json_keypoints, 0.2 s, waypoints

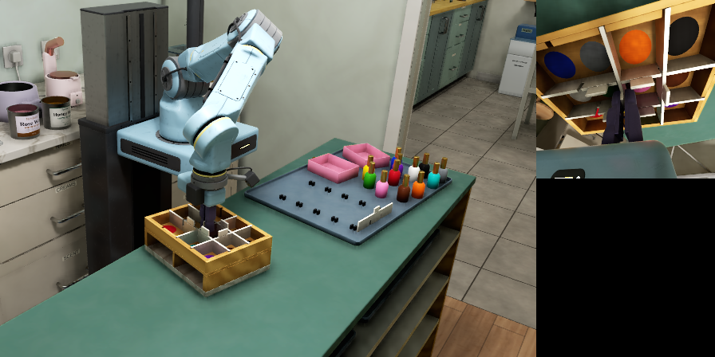R 493 -445 962, 0 0 -100, 97 -26 0, 3. Base. Camera 1105 -1252 1524, -47 78 -41, 84 54 7
{"arm": {"points": [492.8, -444.9, 1082.0, 482.2, -441.8, 962.0, 504.4, -447.7, 962.1]}, "base": [0.0, 0.0, 0.000]}

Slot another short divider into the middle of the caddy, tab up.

{"arm": {"points": [493.6, -444.4, 1081.4, 477.5, -440.6, 961.5, 509.5, -448.7, 961.4]}, "base": [0.0, -0.5, 0.000]}
